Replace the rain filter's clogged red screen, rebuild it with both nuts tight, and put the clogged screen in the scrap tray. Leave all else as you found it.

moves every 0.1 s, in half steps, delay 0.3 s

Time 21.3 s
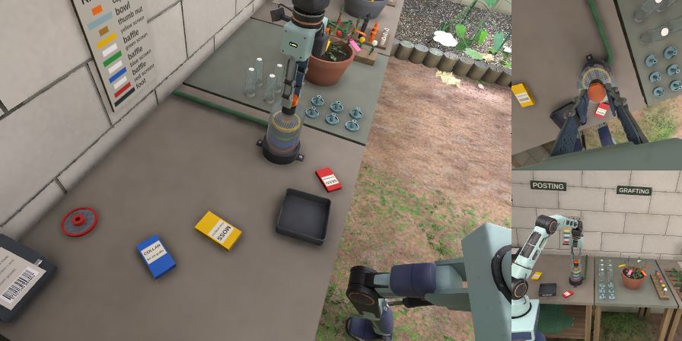C551 R530613404500600500543500590036e587517343

R498496499498388501500
R498496499498390501500
R498496499498388499500
R498496499498388499500
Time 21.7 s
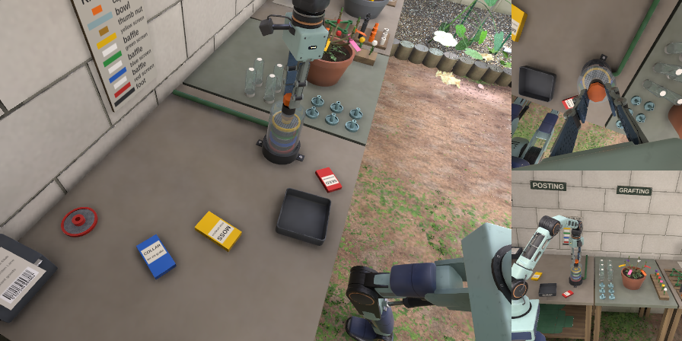C551 R530613405500600501462499593036e591518346

R498494499498390499500
R498494499498398499500
R498494499498436499500
R498494499500476500500
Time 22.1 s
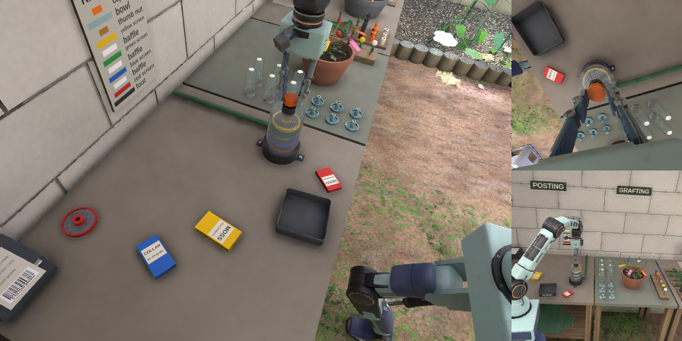C551 R530613405500600501406499534036e595519350

hold
hold
R500500500500500500500
hold
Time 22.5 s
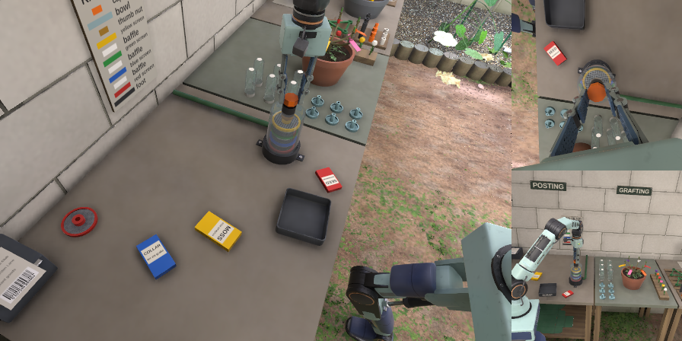C551 R530613405500600500400500495036e597521352

hold
hold
R500500500500500500500
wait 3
R500500500500500500512
R500498500500504500500
R499496498501514498500
R499496498501550498500
R500498500500588500500
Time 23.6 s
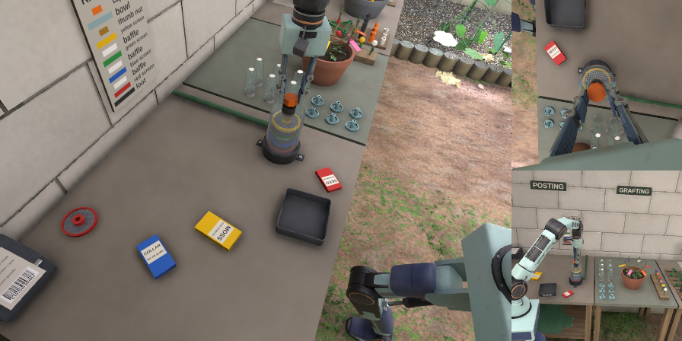C551 R530613405499600500400499495041e597521352

R500500500500606500500
R500502500500610500500
R500500500500610500500
R502500501501610498500
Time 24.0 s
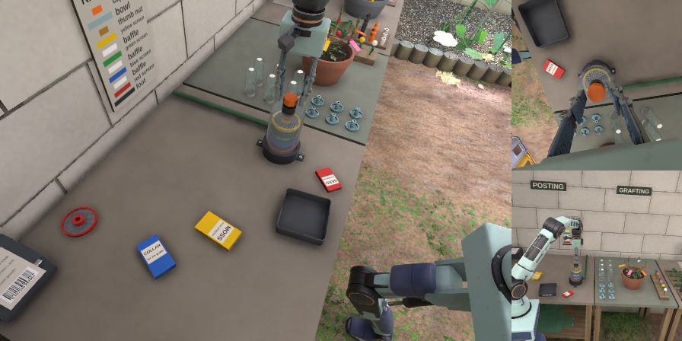C551 R530613405500600500408500540048e595520350

R500500500501610498500
R498502499500608500500
R500500500500610500500
R502500501500610500500
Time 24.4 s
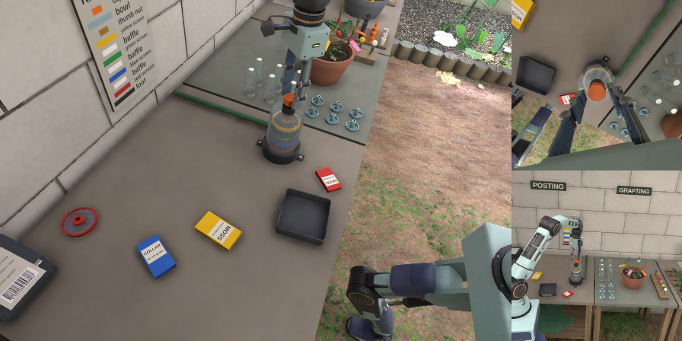C551 R530613404500600500468500595048e591518346

R500500500501608498500
R500500500501608498500
R500502500500610500500
R500500500502608501500
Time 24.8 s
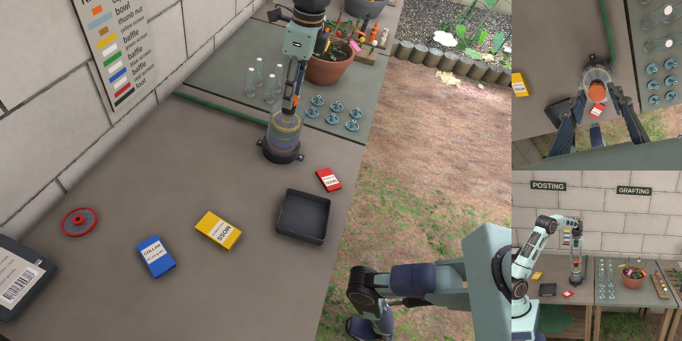C551 R530613404500600500548500588048e587517342

R500500500501608498500
R500500500501610498500e486502490
R499502502500608500500
R500500500502610501500
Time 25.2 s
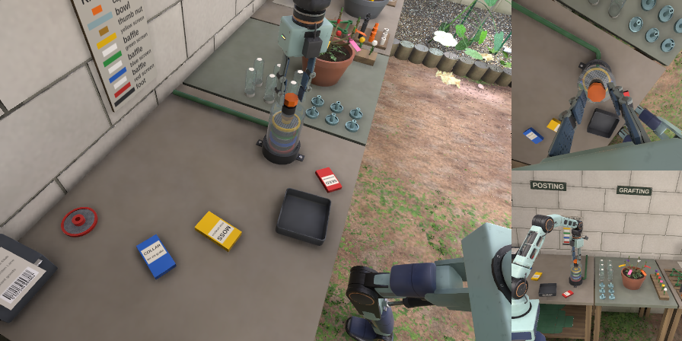C551 R530613404500600500597500524048e583517339

R500500500500610500500
R500500500500608500500
R502502501501608498500
R501502498501610498500
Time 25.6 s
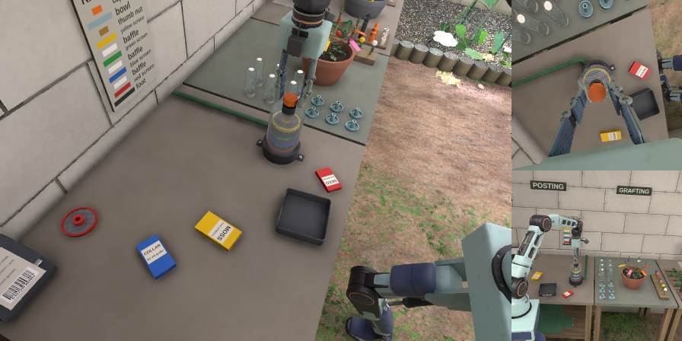C551 R530613404500600500583500445048e579518336

R500502500500610500500
R500500500500602500481
R500500500500566500500
R498500499500516500500
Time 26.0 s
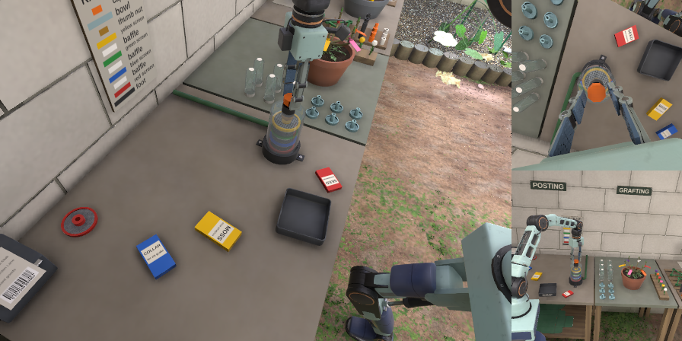C551 R530613404500600500516500401048e574519333

R502500501500460500500
R502500501500414500500
R502500501500394500500
R502500501500390500490
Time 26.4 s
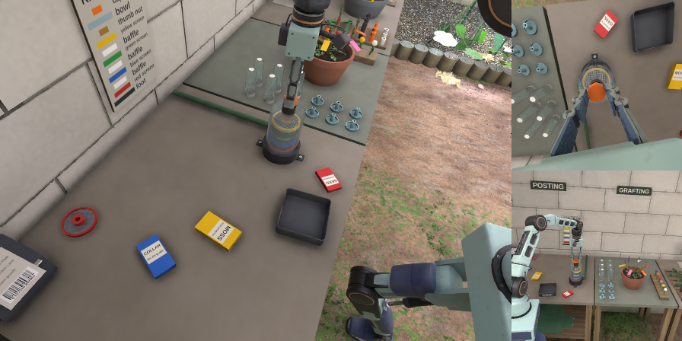C551 R530613404500600500483500402037e572520331

R500500500500388500500
R500500500500390500500
R500500500499390502500
R500500500499390502500
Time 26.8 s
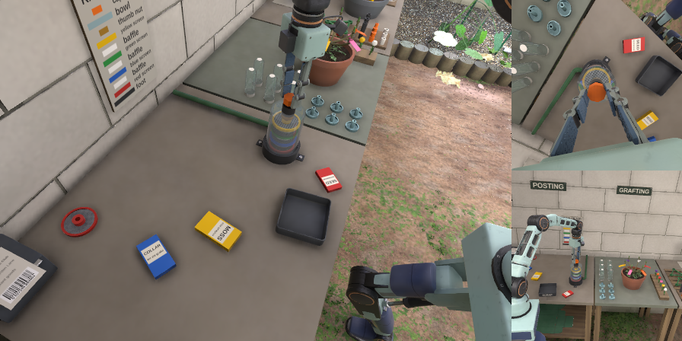C551 R530613404500600500558500418036e576519334

R500500500500388500500
R500500500500390500500
R499500502498392501500
R499500502498390501500
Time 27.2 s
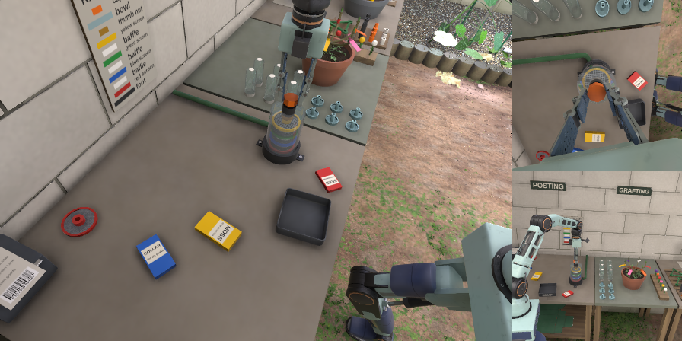C551 R530613404500600500599500488036e580517337

R500500500499388502500
R500500500499390502500
R498498499499390502500
R498498499499388502500
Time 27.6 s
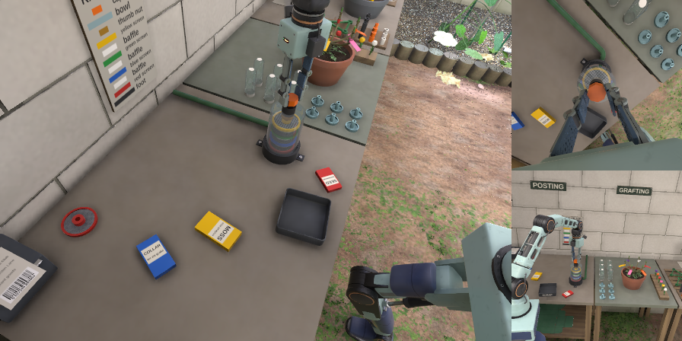C551 R530613404500600500576500565036e584517340

R498498499498390501500
R498498499498392499500e523508523
R498498499498390499500
R498496499498390501500
